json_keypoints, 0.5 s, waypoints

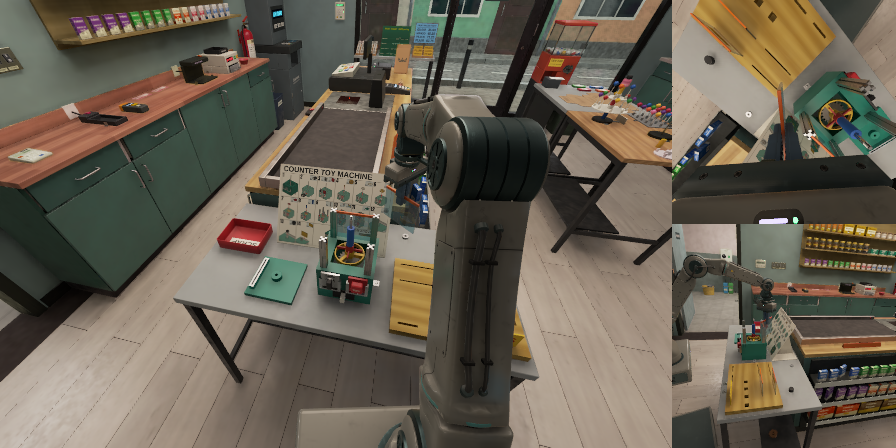R 614 -51 284, 3 -5 -100, -58 82 -5, 3. Base. Head -1 41. Camera 7 148 734, 75 -2 -66, -3 -100 0
{"arm": {"points": [610.8, -45.1, 404.3, 620.9, -60.2, 285.1, 607.4, -41.1, 283.8]}, "base": [0.0, 0.0, 0.000], "head": [-0.025, 0.724]}

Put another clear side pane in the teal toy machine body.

{"arm": {"points": [607.0, 49.6, 482.0, 609.6, 35.2, 362.5, 606.3, 55.4, 361.7]}, "head": [-0.028, 0.725]}
